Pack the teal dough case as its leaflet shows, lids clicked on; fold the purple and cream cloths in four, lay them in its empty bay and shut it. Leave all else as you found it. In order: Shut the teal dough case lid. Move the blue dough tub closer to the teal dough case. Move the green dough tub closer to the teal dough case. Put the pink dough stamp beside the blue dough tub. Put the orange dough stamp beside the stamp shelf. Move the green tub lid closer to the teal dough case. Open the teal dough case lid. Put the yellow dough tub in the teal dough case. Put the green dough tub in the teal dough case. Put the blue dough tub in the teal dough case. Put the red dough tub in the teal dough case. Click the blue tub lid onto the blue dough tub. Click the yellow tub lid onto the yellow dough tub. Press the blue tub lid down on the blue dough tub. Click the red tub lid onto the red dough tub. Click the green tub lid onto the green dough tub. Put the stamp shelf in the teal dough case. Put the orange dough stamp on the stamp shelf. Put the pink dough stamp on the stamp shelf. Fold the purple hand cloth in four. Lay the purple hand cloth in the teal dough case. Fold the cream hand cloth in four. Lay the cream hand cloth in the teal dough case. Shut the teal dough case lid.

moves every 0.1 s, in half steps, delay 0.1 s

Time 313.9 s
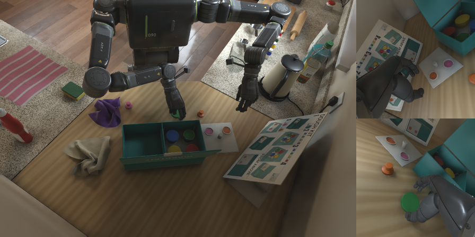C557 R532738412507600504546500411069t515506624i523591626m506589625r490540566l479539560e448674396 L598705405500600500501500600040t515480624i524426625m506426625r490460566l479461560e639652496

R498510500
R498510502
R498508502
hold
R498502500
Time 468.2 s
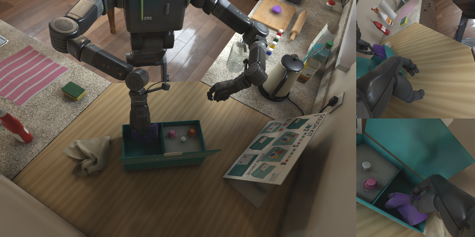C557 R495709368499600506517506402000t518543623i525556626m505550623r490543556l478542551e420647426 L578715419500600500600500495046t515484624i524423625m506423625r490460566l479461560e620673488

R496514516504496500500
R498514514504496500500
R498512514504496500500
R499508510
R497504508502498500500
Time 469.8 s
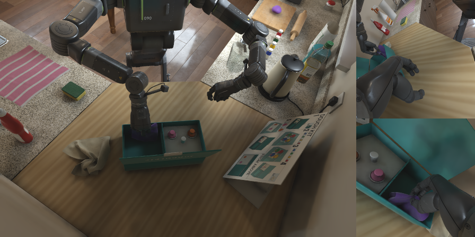C557 R494717372498599510520510403000t518543623i525556626m505550623r490543556l478542551e420651426 L578715419500600500600500495046t515484624i524423625m506423625r490460566l479461560e620673488

R500518486500504500500e512506497
R500518482e519508494
R500514480498504500500e519508496
R500514480e517508496
R500516480498504500500e514510498
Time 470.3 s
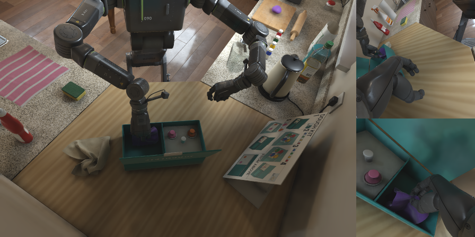C557 R495721368498599510517510402000t518543623i525556626m505550623r490543556l478542551e423653425 L578715418500600500600500495046t515484624i524423625m506423625r490460566l479461560e620673488

R500516480
R500516480498504500500
R500514480
R500514482496504500500
R500516482494504499500
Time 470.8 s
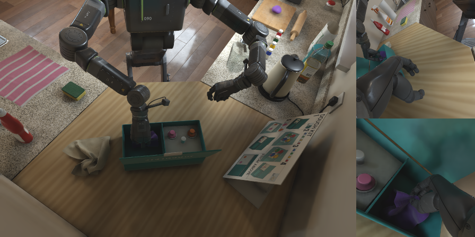C557 R495726362499600509515509402000t518543623i525556626m505550623r490543556l478542551e426655424 L578715419500600500600500495046t515484624i524423625m506423625r490460566l479461560e620673488

R500516482
R500516482494502497500
R500518482494502499500
R500518484492502499500
R500518484
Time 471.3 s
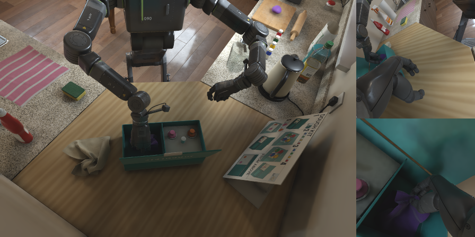C557 R496730357499600505513505401000t518543623i525556626m505550623r490543556l478542551e429659424 L578715419500600500600500495046t515484624i524423625m506423625r490460566l479461560e620673488

R500518486494500499500
R500518486494500497500
R499518490
R499512492496500500500
R500508496
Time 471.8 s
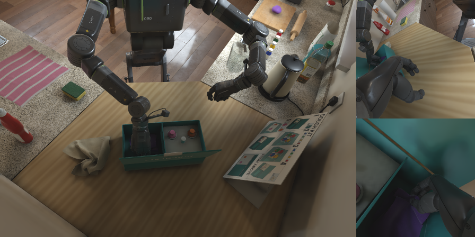C557 R496735354500600501513501401000t518543623i525556626m505550623r490543556l478542551e431662423 L578715419500600500600500495046t515484624i524423625m506423625r490460566l479461560e620673488

hold
hold
hold
R498498500496500500500
R498500498494500497500
R498500498494500497500
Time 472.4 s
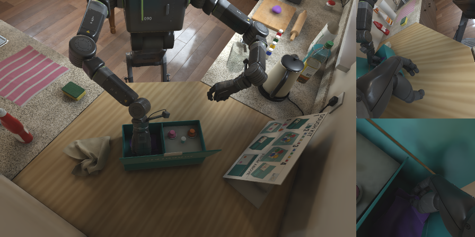C557 R497736353500600500513500401000t518543623i525556626m505550623r490543556l478542551e432663423 L578715419500600500600500495046t515484624i524423625m506423625r490460566l479461560e620673488

R496500498494502499500
R498500498492502499500
R498500498492500499500
R498500498492500499500
R496500498494500499500
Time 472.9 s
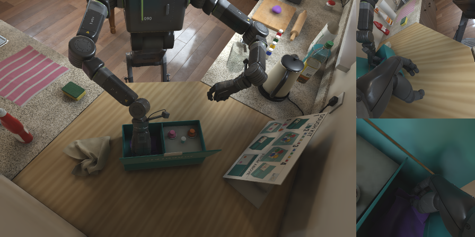C557 R497736352501600494512494401000t518543623i525556626m505550623r490543556l478542551e432664424 L578715419500600500600500495046t515484624i524423625m506423625r490460566l479461560e620673488

R498500500
hold
hold
Rt500520491i496485494m500493496r500500501l500500501
R498496504t499510496i497491496m501499498r500499502l500500503
Rt497493501i499503499m501510501r500498506l501498506
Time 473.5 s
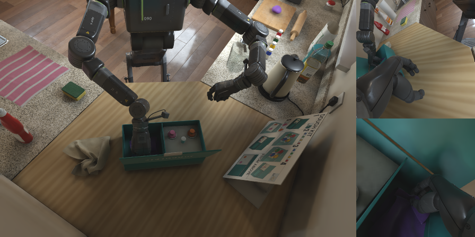C557 R497737351501600492512491401000t518543623i524556626m505550623r490542556l478542551e431665424 L578715419500600500600500495046t515484624i524423625m506423625r490460566l479461560e620673488

R498494504t497493502i500501499m501507502r500498509l501497507
Rt496486502i500506499m501512502r500499507l500499503e504492498
Rt498493501i500503500m501505501r500500504l500500502
R498496504t499492500i500507500m500508500l500500502
R498494504t500492500i500508500m500508500l501499502
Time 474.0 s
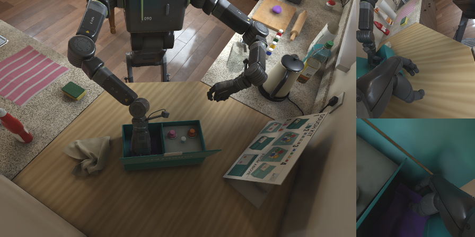C557 R497736351501600492512491401015t515531625i524561625m507562625r490540565l478540558e431663424 L578715419500600500600500495046t515484624i524423625m506423625r490460566l479461560e620673488

hold
Rm500506500
R498494498m500506501
R498494498m500506501
Rm500505501
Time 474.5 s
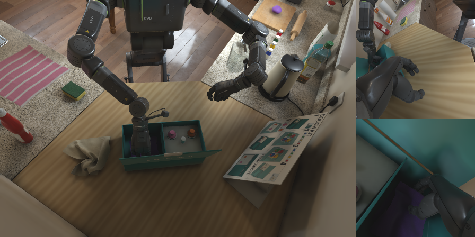C557 R497736352501600492512491401030t515524625i524569625m506568625r490540566l479539559e431663424 L578715419500600500600500495046t515484624i524423625m506423625r490460566l479461560e620673488

R498494500m500505500
hold
hold
Rm500502500
hold
Rm500500501
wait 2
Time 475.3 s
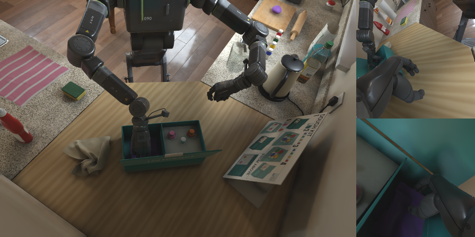C557 R497735352501600491512491401032t515524625i524569625m506572626r490540566l479539559e431663424 L578715418500600500600500495046t515484624i524423625m506423625r490460566l479461560e620673488

R498492504m500499500
R498486504m500498499
R497476506
R497470506502500500500
R497462506
R497458506504500500500
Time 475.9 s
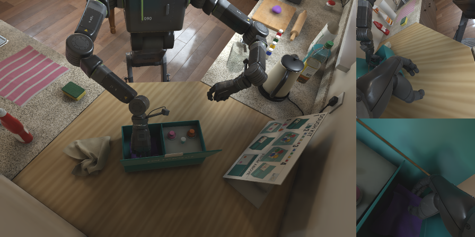C557 R496732352501600492512492401031t515524625i524569625m506570625r490540566l479539559e430661424 L578715419500600500600500495046t515484624i524423625m506423625r490460566l479461560e620673488

R495456505504500500500
R493454505506500501500
R490454503
R488454503506500501500e494472501 Le498500498
R484456502e490474501
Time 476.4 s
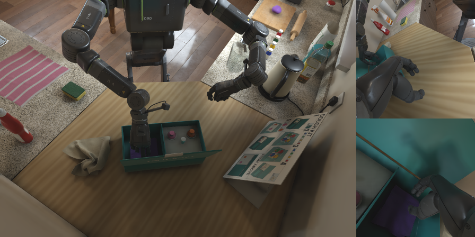C557 R496722353501600495512495401031t515524625i524569625m506570625r490540566l479539559e428656424 L578715419500600500600500495046t515484624i524423625m506423625r490460566l479461560e620673488

R484456502506500501500e492474503
R482460502 Le500494498
R482460502504500500500t500499500i500502500m500502500
R477462503
R473468503502500500500t500498500i500503500m500502500
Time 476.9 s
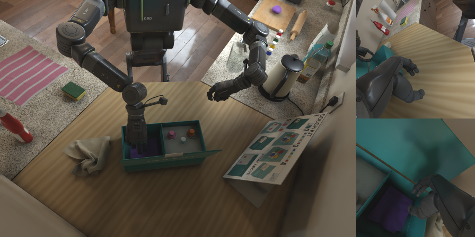C557 R492712353500600499512499401031t515524625i524570625m506570625r490540566l479539559e425650424 L578714418500600500600500495046t515484624i524423625m506423625r490460566l479461560e621672488

R469468502t501497500m500502500
R468468502i500502500m500502500
R466472502t500498500i500502500m500502500
R468478502t500498500i500502500m500502500
R474484501
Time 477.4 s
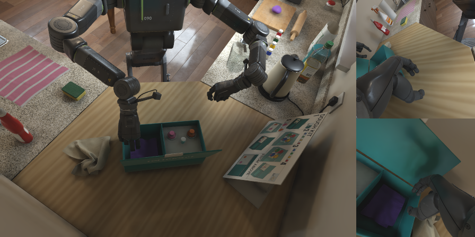C557 R486705353500600500512499401038t515520625i524573625m506574625r490540566l479539559e419647426 L578715419500600500600500495046t515484624i524423625m506423625r490460566l479461560e621672488

R482486502
R490492503
hold
hold
hold
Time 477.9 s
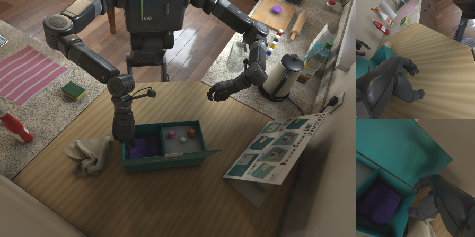C557 R482703353500600500512500401041t515519625i524575625m507575625r490540566l479539559e416646427 L578715418500600500600500495046t515484624i524423625m506423625r490460566l479461560e621672488

hold
hold
R500498502
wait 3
R490498503500496500500
R477498503500492500500
R461498503500486500500
R449498504500482500500
R437498504500478500500
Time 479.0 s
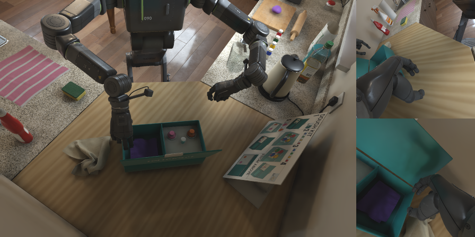C557 R479703353500600500517500401041t515519625i524575625m507575625r490540566l479539559e413647428 L578715418500600500600500495046t515484624i524423625m506423625r490460566l479461560e621672488

R431498506500474500500
R429498505500472500500e446504528
R427498505500470500500
R427500505500470500500
R429502505500470500500
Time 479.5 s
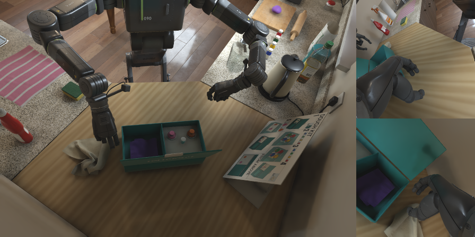C557 R463703354500600500537500407041t515519625i524575625m507575625r490540566l479539559e400648434 L578715419500600500600500495046t515484624i524423625m506423625r490460566l479461560e621673488

R429506505500468500500
R429512507500466500500
R427518507500466500500
R429522507500466500500
R431524506500466500500
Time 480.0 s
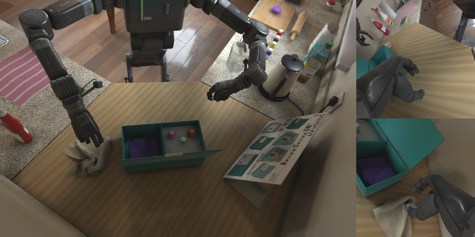C557 R446706355500600500560500420041t515519625i524575625m507575625r490540566l479539559e391653441 L578715418500600500600500495046t515484624i524423625m506423625r490460566l479461560e621673488

R433524506500466500500
R437528504500466500500
R439530503500468500500e504518500
R441536503498470500500
R445538501498472500500
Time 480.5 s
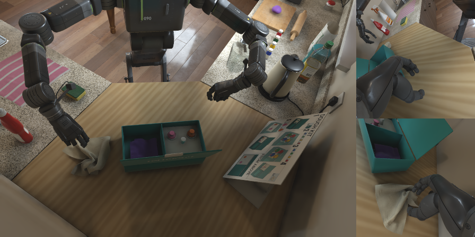C557 R431713356501600500579500439041t515519625i524575625m507575625r490540566l479539559e388659443 L578715418500600500600500495046t515484624i524423625m506423625r490460566l479461560e621673488

R451540502498474500500
R460538501500476500500
R469530502500482500500
R480522502500488500500
R490510501498494500500
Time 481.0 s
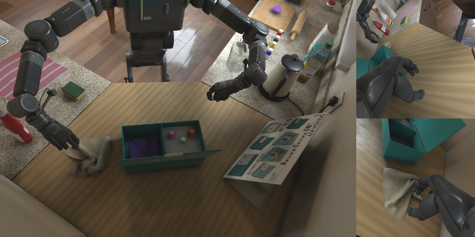C557 R420722356502600500590498456041t515519625i524575625m507575625r490540566l479539559e393664440 L578715418500600500600500495046t515484624i524423625m506423625r490460566l479461560e621673488

R496502502
hold
hold
hold
hold
R504496502
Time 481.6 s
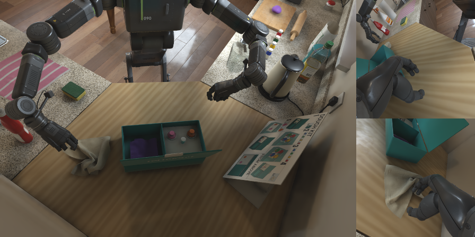C557 R418724355502600499591498458041t515519625i524575625m507575625r490540566l479539559e394665439 L578715418500600500600500495046t515484624i524423625m506423625r490460566l479461560e621673488

hold
hold
hold
R498500502
R496506502500498500500
R494512501
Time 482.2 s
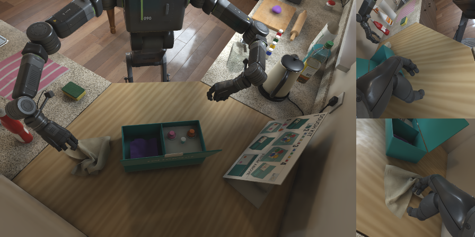C557 R418724355502600499591498458041t515519625i524575625m507575625r490540566l479539559e394665439 L578715418500600500600500495046t515484624i524423625m506423625r490460566l479461560e621673488

R494516501t500501500i500499500m500499500
R494520501500498500500
R494524501i500501500m499500500
R494526501500496502500i500499500m500499500
R494528499t500501500i500501500m500500501
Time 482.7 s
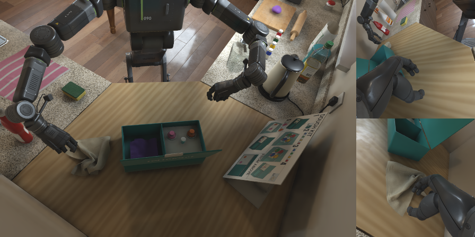C557 R417729355502600499591498460040t515520625i524574625m506574625r490540566l479539559e396668438 L578715418500600500600500495046t515484624i524423625m506423625r490460566l479461560e621673488

R498526500t500505499i499498500m500498500
R498526500500498500500t500501500i500499500m500499500
R500526500
R502526500
R504524500t500499500
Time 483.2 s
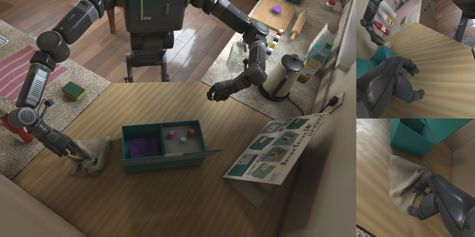C557 R416736354501600500592499461037t515521624i524573625m506573625r490540566l479539559e402671435 L578715418500600500600500495046t515484624i524423625m506423625r490460566l479461560e621673488

R504520502
R506516503
R504510502
hold
hold
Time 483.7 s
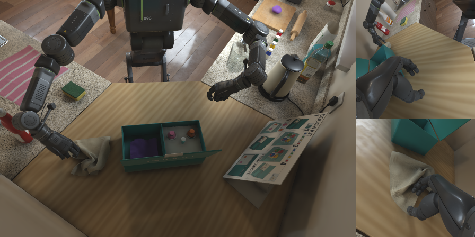C557 R416740354501600500592499461037t515521624i524573625m506573625r490540566l479539559e406674434 L578715418500600500600500495046t515484624i524423625m506423625r490460566l479461560e621673488

hold
R502500502
R500504502
R502506502
R500506504
R502504504
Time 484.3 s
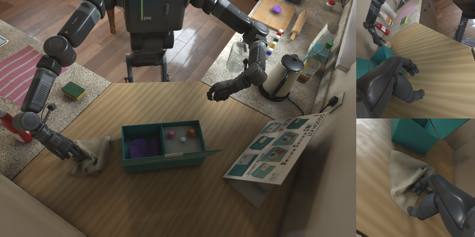C557 R416741354501600499592499461037t515521624i524573625m506573625r490540566l479539559e408674433 L578715418500600500600500495046t515484624i524423625m506423625r490460566l479461560e621673488

R502508504
hold
hold
hold
Rt500504500i500499500m500498500
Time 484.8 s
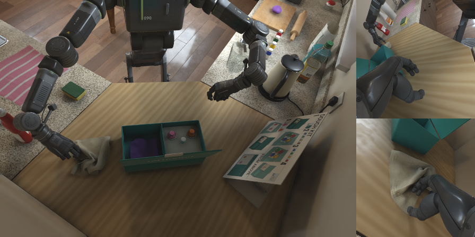C557 R417742354501600499592499461038t515520624i524573625m506573625r490540566l479539559e409675432 L578715419500600500600500495046t515484624i524423625m506423625r490460566l479461560e620673488

Rt501515497i499493499m500493498r500500498l500501498
Rt502526493i499488497m500488496r500500497l500500497
Rt503528492i498487497m500487496l501500497
Ri499490498m499490497r500500497l501501498
Rt501509497i499493499m499493499r500500497l501501498
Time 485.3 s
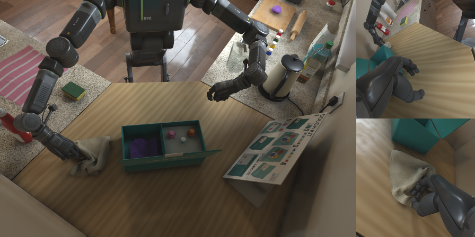C557 R417742354501600500592499461000t517546618i522560622m506559621r490540563l479539556e410675432 L578715418500600500600500495046t515484624i524423625m506423625r490460566l479461560e620673488

R497500506t500503500i500495500m500496500l500500498
Rt499499501i500496500r500500497l500500498
R497502506500500500500t499497502i500498500m500500501l500500498
Rt499495503i500499501m500501502r500501497l500501498
Rt499494503i501500501m500502502l500501498
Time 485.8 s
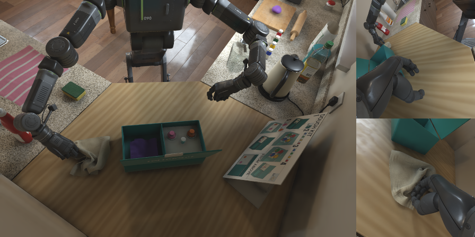C557 R417742354502600499592498461000t517546619i522557623m506555622r490540559l479540553e409675432 L578715419500600500600500495046t515484624i524423625m506423625r490460566l479461560e621672488

R497502506500500500500t499493503i501501501 L500498502
Rm500501501r499502499l500501500
Rt499494502i500502501m500502501r499501501l500500501
Rt499493502i500503501r500500503l500499502
R498500504r500500502l501499502
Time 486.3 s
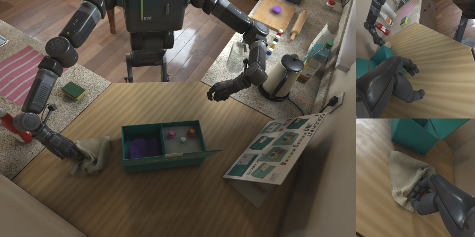C557 R417742354502600499592497461000t516542621i523557624m506557624r490542558l478541552e409675432 L578715419500600500600500495046t515484624i524423625m506423625r490460566l479461560e621673488

R498496504t499491503i501504501m500504501r500498503l501498503
R498490504t500489503i501506501m501507501r500498504l501498503
R498482504500502502500t500490502i501505501r500498504l500499505
R498472504500506502500t500490502i500505501m500505501r500500502l500501503
R500466502500512502500t500494500i500503500r500500502l500501503e451476520
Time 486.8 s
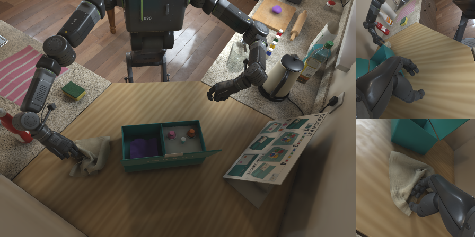C557 R417740354502600499592498461018t515531624i524564625m507564625r490539563l479539558e407674433 L578715418500600500600500495046t515484624i524423625m506423625r490460566l479461560e621673488

R502462500500518502500t500496500i500504500m500504500r500500502
R504464498500524500500m500503500r500500502
R507462495500528500500t500497500i500504500m500504500r500501501
R507466491500530500500
R510466487500530500500t500496500i500503500m500503500
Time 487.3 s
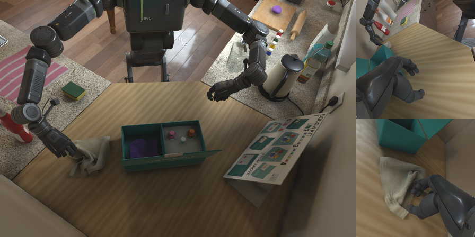C557 R417732353500600500584500445029t515525624i524569625m506569625r490540566l479539560e395669439 L578715419500600500600500495046t515484624i524423625m506423625r490460566l479461560e621673488

R510470487500526500500
R509474489500522502500i500502500m500502500
R507480493500516502500
R506488497500510500500
hold
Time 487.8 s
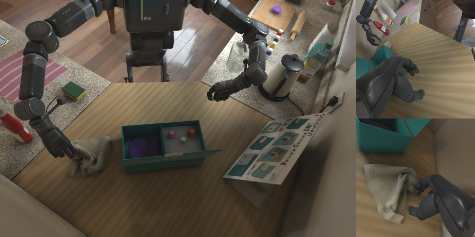C557 R419727350499600500572500431035t515522624i524572625m506572625r490540566l479539560e392665440 L578715418500600500600500495046t515484624i524423625m506423625r490460566l479461560e621673488

R502496500500502500500
hold
hold
R497500506500498500500
R495502511500496500500t500501500m500499500
R488506515500494500500i500499500
